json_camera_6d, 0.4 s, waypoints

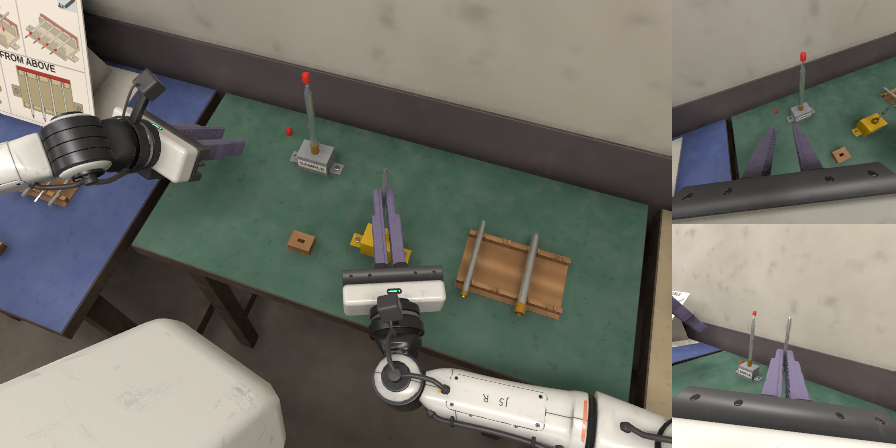R 69 -36 739, -4 -87 49, 100 -5 -2, 6. L -170 -129 792, 44 -17 88, 81 50 -31, 32. Camera 797, -4 -48 -87
{"right": {"position": [0.069, -0.036, 0.739], "rotation": [-0.044, -0.485, -0.874, 0.998, -0.053, -0.021], "gripper": 0.006}, "left": {"position": [-0.170, -0.129, 0.792], "rotation": [0.385, -0.851, -0.357, 0.810, 0.497, -0.311], "gripper": 0.032}}

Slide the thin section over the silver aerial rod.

{"right": {"position": [0.069, -0.033, 0.742], "rotation": [-0.044, -0.485, -0.874, 0.998, -0.053, -0.021], "gripper": 0.006}, "left": {"position": [-0.170, -0.129, 0.792], "rotation": [0.385, -0.851, -0.357, 0.810, 0.497, -0.311], "gripper": 0.032}}
